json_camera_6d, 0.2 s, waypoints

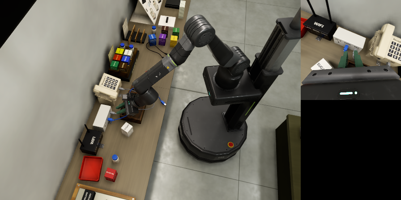R -169 54 1309, -73 34 59, -18 -93 31, 18. Base. Camera 1253, 0 -53 -85
{"arm": {"position": [-0.169, 0.054, 1.309], "rotation": [-0.661, -0.117, -0.742, -0.184, -0.932, 0.311], "gripper": 0.018}, "base": [0.000, 0.000, 0.000]}

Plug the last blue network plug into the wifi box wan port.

{"arm": {"position": [-0.100, 0.006, 1.326], "rotation": [-0.471, -0.035, -0.881, -0.523, -0.793, 0.311], "gripper": 0.018}, "base": [0.000, 0.000, 0.000]}
